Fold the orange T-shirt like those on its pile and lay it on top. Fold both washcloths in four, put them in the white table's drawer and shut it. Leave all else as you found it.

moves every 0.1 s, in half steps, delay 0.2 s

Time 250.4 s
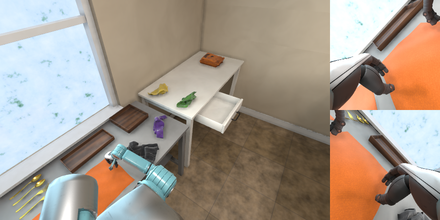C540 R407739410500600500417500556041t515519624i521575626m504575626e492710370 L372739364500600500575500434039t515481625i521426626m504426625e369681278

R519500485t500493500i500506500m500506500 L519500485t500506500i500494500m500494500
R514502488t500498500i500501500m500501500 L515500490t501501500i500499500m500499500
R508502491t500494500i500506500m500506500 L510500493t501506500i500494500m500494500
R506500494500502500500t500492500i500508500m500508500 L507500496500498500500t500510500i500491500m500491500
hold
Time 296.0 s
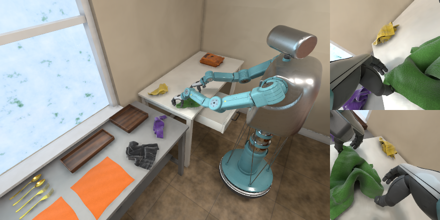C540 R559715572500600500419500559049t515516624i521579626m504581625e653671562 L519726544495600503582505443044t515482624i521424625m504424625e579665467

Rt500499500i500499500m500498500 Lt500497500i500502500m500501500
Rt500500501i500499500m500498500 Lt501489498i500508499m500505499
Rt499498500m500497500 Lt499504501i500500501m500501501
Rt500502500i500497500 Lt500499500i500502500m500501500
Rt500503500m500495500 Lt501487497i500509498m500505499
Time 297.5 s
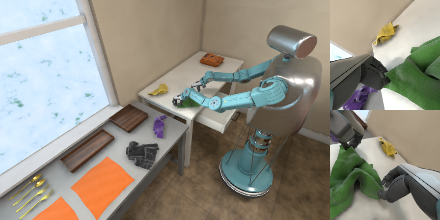C540 R559715572500600500419500559020t515531623i521565625m504567625e653671562 L519726544495600503582505443002t516457621i521442624m504439624e579665467

Rt500505499i500496499m500497499 Lt501491497i500508497m500504499
Rt502518494i500488496m500493497
Rt500501501i500498500m500496500 Lt501490496i499509497m500503500
Rt500500501i500499500m500499500 Lt502480491i499516494m500506498
Rt499491504i500505503m500502502 Lt503477488i499518492m500507497
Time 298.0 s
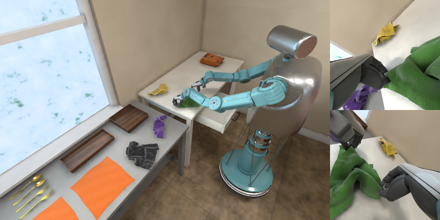C540 R559715572500600500419500559001t516542621i521556623m504561623e653671562 L519726544495600503582505443000t516457622i521443624m504442623e579665467

Rt500501500i500500501m500499500 Lt503478489
Rt501512496i500493498m500495499 Lt503475487i498519491m501507497
Rt499500500i500498500m500496500 Lt504471484i497522490m501508497
Rt500504499i500497499m500499500 Lt504471483i498523489m501509496
Rt501512496i499492497m500497499 Lt505470483i500524489
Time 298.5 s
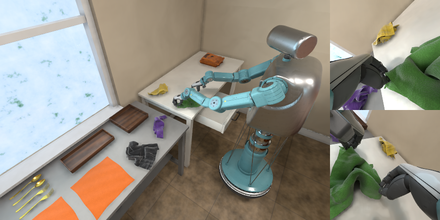C540 R559715572500600500419500559000t516543622i521555624m504558624e653671562 L519726544495600503582505443000t515455621i520444624m504444623e579665467

Rt500499502i500498501m500497501 Lt505469482i499524488m500510496
Rt499497502m500497501
Rt500499502i500498501m500497501 Li498525487
Ri500496500m500495500 Lt504468481m501509495
Rt501509497i500493498m500497499
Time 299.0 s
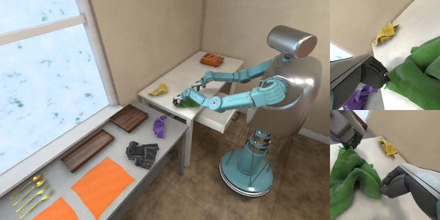C540 R559715572500600500419500559000t515541624i521554626m504555625e653671562 L519726544495600503582505443000t516455622i521445625m503446623e579665467

Rt503523490i499483493m501492496
Rt504528486i498481490m501491495
Rt502519492i496487494m500495497
Rt502507497i496496498m500498499
Rt501498500i500501500m500500501
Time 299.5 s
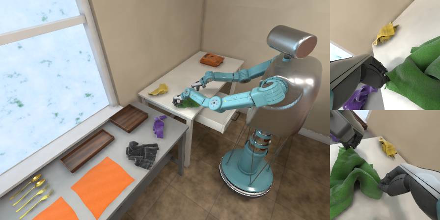C540 R559715572500600500419500559000t514549622i523548624m504551624e653671562 L519726544495600503582505443000t516455622i521444625m503446623e579665467

Rt502496500i502500500m500500501
Ri501500500
R503498494500496500500t501495501i500502501m499502500
R505496486500492500500t500492501i500504501m499504500
R509494476500488500500t500485502i501511501m499511501
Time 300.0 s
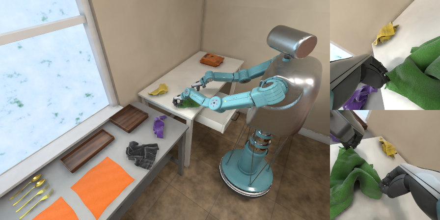C540 R559715572500600500419500558000t513546622i523551625m504552626e653671562 L519726544495600503582505443000t516455622i521444625m503446623e579665467

R512492470500482500500t500492501i500505500m500504500
R516492463500478500500t501491501i499508500m501507500
R517492459500478500500t501497501i499503500m501502500e516508512
R515492459500478500500t501492501i499508500m501508500e513506510
R512496459499480499500t501498500i500502500m500502500
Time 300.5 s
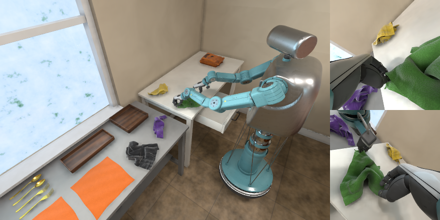C540 R562713564499600500411500545014t514532624i522561626m503561626e656674563 L519726544495600503582505443000t516455622i521444625m503446623e579665467

R509508456499480499500t501494500i500506500m500507500
R505518455500482500500t501499500i499501499m500501499
R503530459500486500500t500494500i499506499m501506499
R502536466500490500500t500492500i499508500m501508500
R501536482
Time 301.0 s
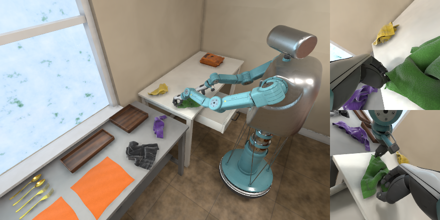C540 R565715552500600500404500529026t515526624i521567625m504567625e659676563 L519726544495600503582505443000t516455622i521444625m503446623e579665467

R500534494m500504500
R500534500
R500532500
R500526500
R500518500
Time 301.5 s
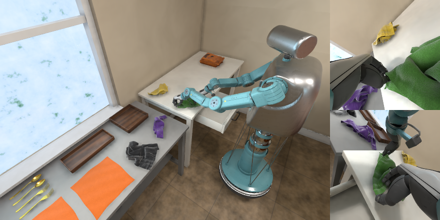C540 R565725549500600500403500526041t515519624i521575626m504575625e660678559 L519726544495600503582505443000t516455622i521444625m503446623e579665467

hold
R500504500
Rt500501500i501498499m500499500
Rt501506499i500495499 L500500500
Rt501511499i500492499m500497500
Rt501515497i500490498m500496499
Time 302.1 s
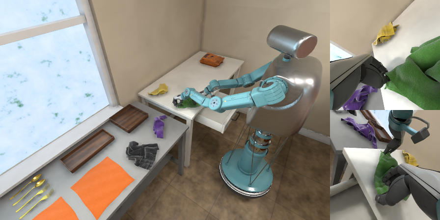C540 R565727549499600500403499526040t515519624i521574625m504574625e660679558 L519726544495600503582505443000t516455622i521444625m503446623e579665467

Rt501515497i500490498m500494499
Rt501512497i500491498m500494499
Rt500505499i500495500
Rt500499501i500499501
Rt499497502m500499501
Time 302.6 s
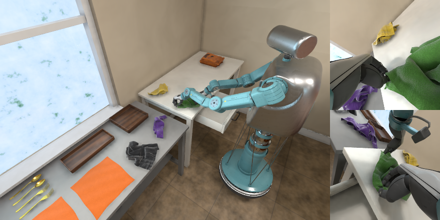C540 R565728549500600500403500526011t517538621i521561623m504567624e660679558 L519726544495600503582505443000t516455622i521444625m503446623e579665467

Rt499495502i500501501
Rt499498501m500498501
Rt500498501
Rt500501500i500499500m500498500
Rt500505499i500496499m500497500
Rt501509497i500494498m500496499
Rt502517494i499489496m500493498
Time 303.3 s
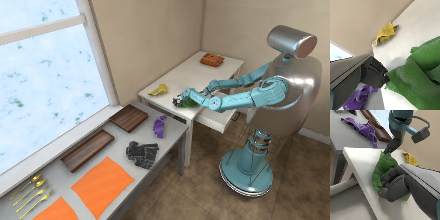C540 R565727549500600500403500526013t516535623i521561624m504564624e660679558 L519726544495600503582505443000t516455622i521444625m503446623e579665467

Rt502520492i499487495m500492498
Rt503523489i499484493m500492497
Rt503524487i499481492m500493497
Rt503524487i499479491m500494498
Rt504525486i501478490m500494498
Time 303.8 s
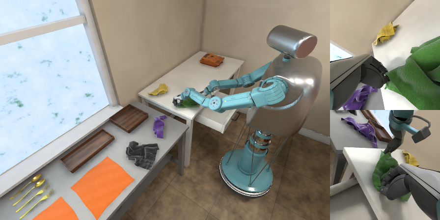C540 R565728549500600500403500526000t516544621i520557624m504556622e660679558 L519726544495600503582505443000t516455622i521444625m503446623e579665467

Rt504522488i501479490m501494498
Rm501495498
Rt505521488i499477489m500494498
hold
Rt504522487i498476488m500494497
Rt505522487m501494497
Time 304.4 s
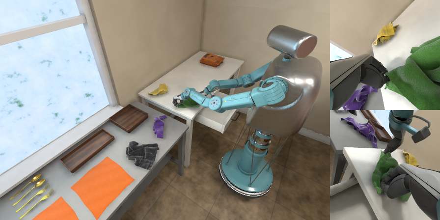C540 R565728549500600500403500526000t515551618i521555624m505552622e660679558 L519726544495600503582505443000t516455622i521444625m503446623e579665467

hold
Rt505523486
Ri497476488m501493497
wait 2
Ri497476487
R500500500
R502494504 L503494500
R502486510 L504484498500498500500
